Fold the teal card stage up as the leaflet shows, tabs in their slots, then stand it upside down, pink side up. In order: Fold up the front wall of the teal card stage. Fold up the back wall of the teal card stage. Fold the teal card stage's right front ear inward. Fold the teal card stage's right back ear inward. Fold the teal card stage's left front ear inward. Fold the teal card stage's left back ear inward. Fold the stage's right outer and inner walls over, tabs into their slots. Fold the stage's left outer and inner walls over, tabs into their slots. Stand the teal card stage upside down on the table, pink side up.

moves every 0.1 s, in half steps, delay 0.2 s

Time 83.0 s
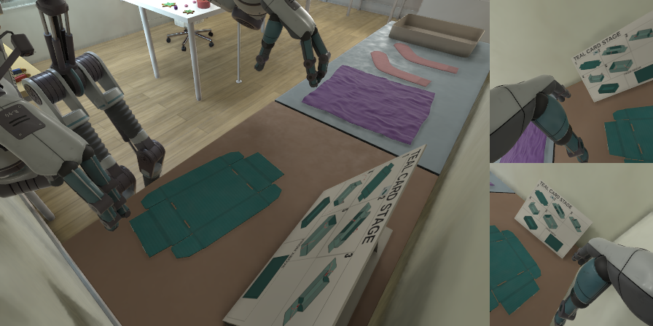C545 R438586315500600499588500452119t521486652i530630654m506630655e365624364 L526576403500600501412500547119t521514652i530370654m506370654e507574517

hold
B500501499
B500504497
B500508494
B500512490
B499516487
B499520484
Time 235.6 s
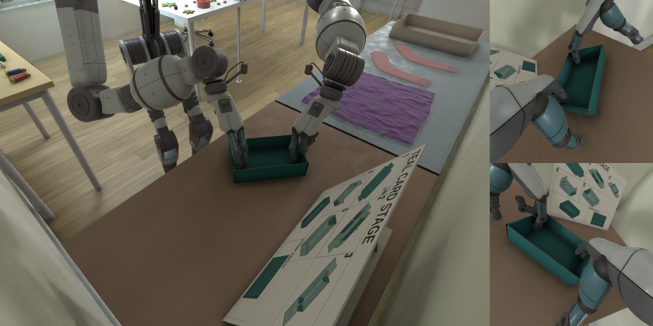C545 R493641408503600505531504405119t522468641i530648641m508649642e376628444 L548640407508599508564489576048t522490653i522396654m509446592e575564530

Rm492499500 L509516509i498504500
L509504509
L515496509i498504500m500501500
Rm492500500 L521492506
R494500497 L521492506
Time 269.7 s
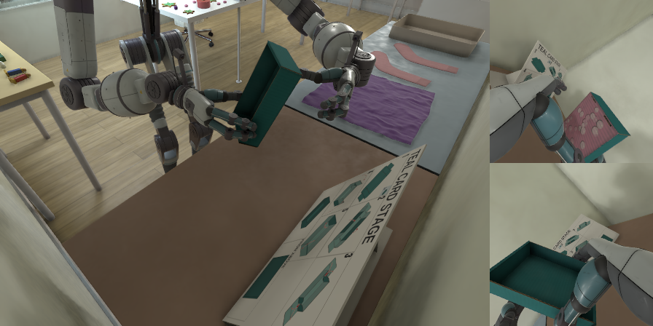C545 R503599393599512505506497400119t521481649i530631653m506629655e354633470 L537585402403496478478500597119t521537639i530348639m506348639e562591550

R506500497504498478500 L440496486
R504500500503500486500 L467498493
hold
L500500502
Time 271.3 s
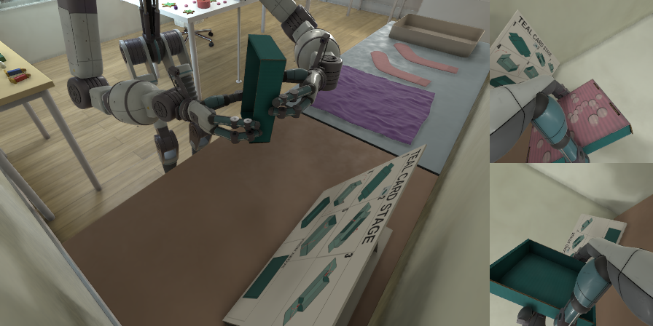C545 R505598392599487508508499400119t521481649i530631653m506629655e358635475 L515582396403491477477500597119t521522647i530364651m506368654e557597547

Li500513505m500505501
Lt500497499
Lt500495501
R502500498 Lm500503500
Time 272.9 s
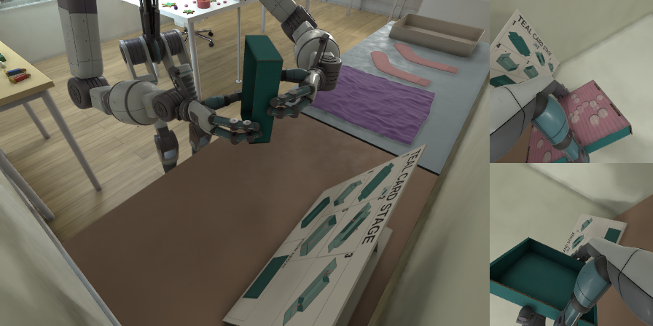C545 R505598392599488508508499400119t521476646i531636651m506633653e358635475 L514583396403491477477500597119t522518649i530366652m506369654e557597547

Rt500490491i499511491m500513490 Lt499490501i499517505m500508500
Ri500509493m500510492
Rt499499498
Rt500501499
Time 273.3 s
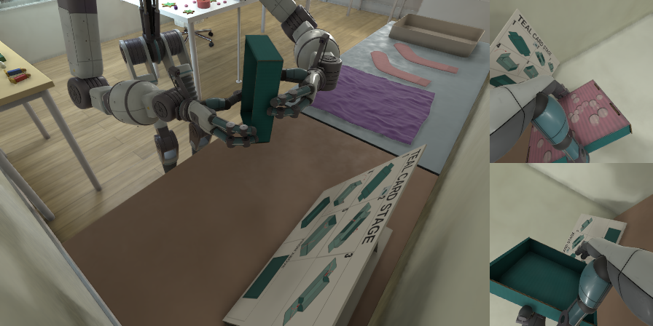C545 R505598392599488508508499400119t522461636i530649640m506649642e358635475 L514583396403491477477500597119t522518649i530366652m505369654e557597547

Rt500501500
Lt498491502i500517505m501508502
R498500498
R482500496
R463500493
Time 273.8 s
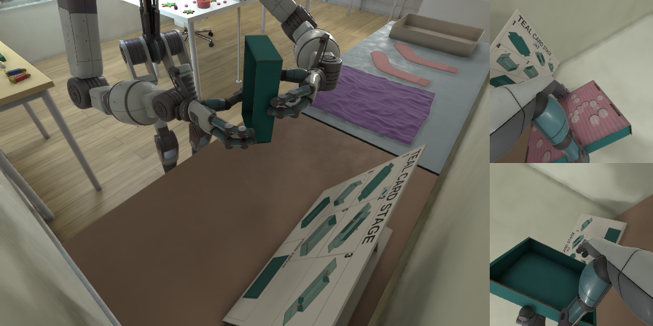C545 R505598392599488508508499400119t521461634i530653638m506653639e358635475 L514583396403491477477500597119t522518649i531366652m506369654e557597547

R441496490500500502500 L498500500501500492500
R424492487499500506500t500501502 L498498500502498484500
R418484486497500510500t500500502 L500496502503498474500
R418480486497500514500 L496500502507498467500
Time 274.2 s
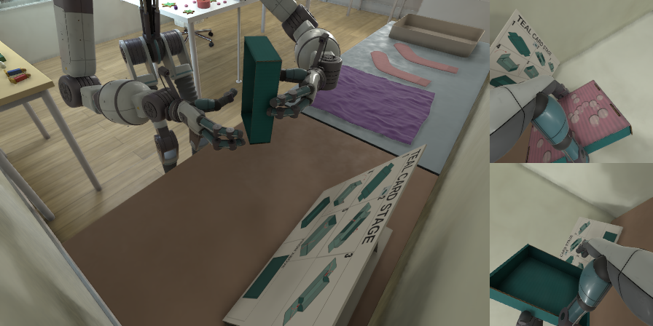C545 R496597390599489508508500400119t521462634i530653638m506653639e351633474 L514583396403494477477500597119t522518649i531367652m506369654e558597547

R420470486498500518500t500500501e401448455 L498500502509498463500
R422468485496500522500e397438448 L496504500509496463500
R422464485494500525500e398430445 L496508500506496461500
R424466487494500525500e405426451 L494512501506498461500
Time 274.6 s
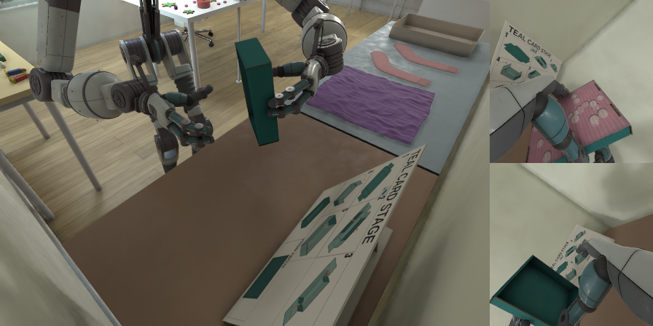C545 R480593387600500507507499400119t521462637i530653638m506653639e332626468 L514584396405517476475500597119t522518649i531367652m506369654e567585548

R437468490496500522500e420432457 L494514503508498461500
R453476492498500516500e441444468 L494518501509498463500
R475486494499500508500e468468481 L494520501509496463500
Re487488491 L492524501511498463500
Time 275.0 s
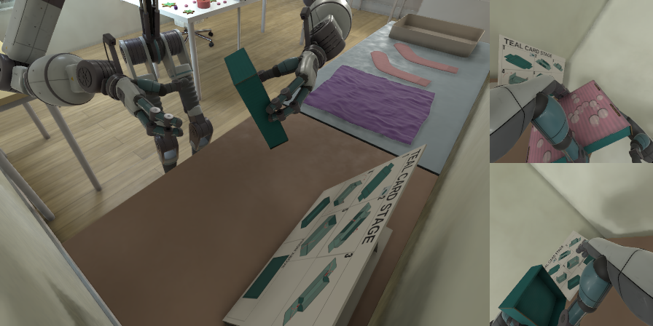C545 R465587385598517507507497400119t521462637i530653638m506653639e313611458 L513588396413543475473502596119t522518649i531367652m506369654e575569547

L492526501510498461500
L490532499508498461500e509460473
R500500500 L490534499508498461500
L490536499510498461500
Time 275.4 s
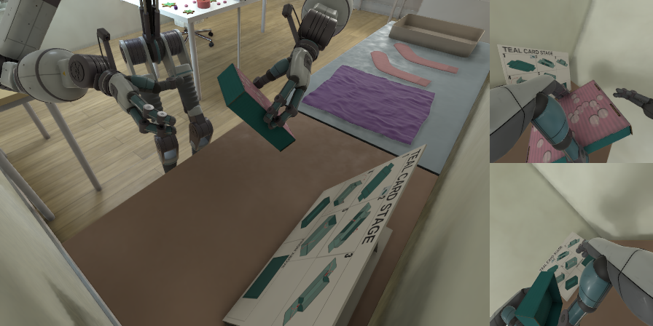C545 R464586384598519507508497400119t521462637i530653638m506653639e309607456 L512595396428565477472503596119t522518649i531367652m506369654e580556543

L490542499511496463500
L488542497509498463500
L488548497511498463500
L490552497510498461500e487508453
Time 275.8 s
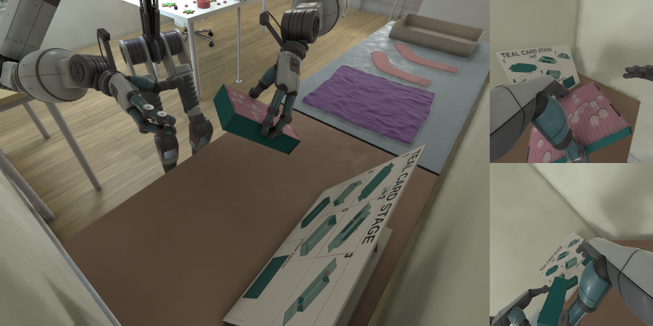C545 R464586384598519507508496400119t521462637i530653638m506653639e309607456 L511603396448583480471504595119t522518649i531367652m506369654e580554537

L488554497510498461500e487508449
L488556497511498463500e483512447
L488560497511496463500e479518446
L490562497511496463500
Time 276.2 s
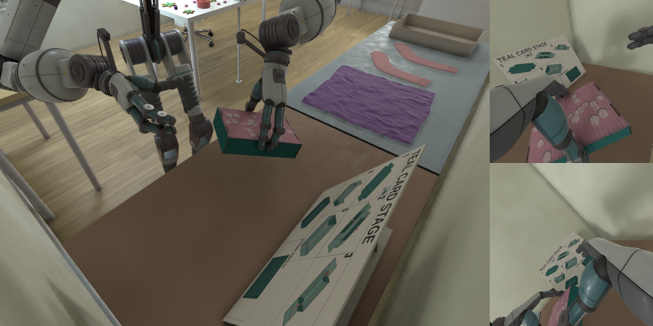C545 R464586384598519507508497400119t521462637i530653638m506653639e309607456 L510615396472595486470505595119t522518649i531367652m506369654e578556528

L490568499509498469500
L492568499508500477500
L496556500
L498540500502500496500e491514491
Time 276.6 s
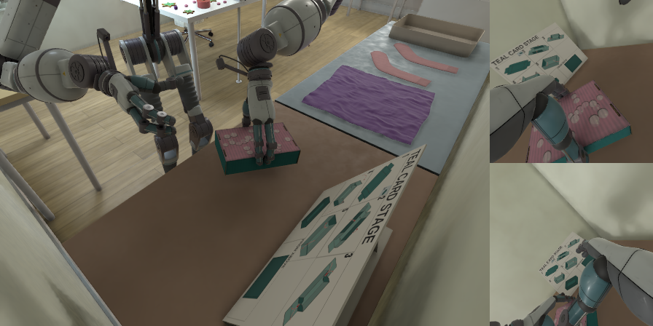C545 R463586384598519507508497400119t521462637i530653638m506653639e309607456 L509628396495600492469506595119t522518649i531367652m506369654e573560518

L498530502
L500522500
L500518502
L500514500
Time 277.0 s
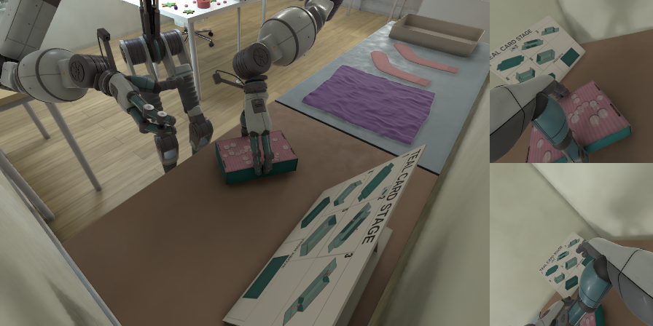C545 R464586384598519507508496400119t521462637i530653638m506653639e309607456 L509636396498600494470505595119t522518649i531367652m506369654e571564516

hold
L500508500
hold
hold
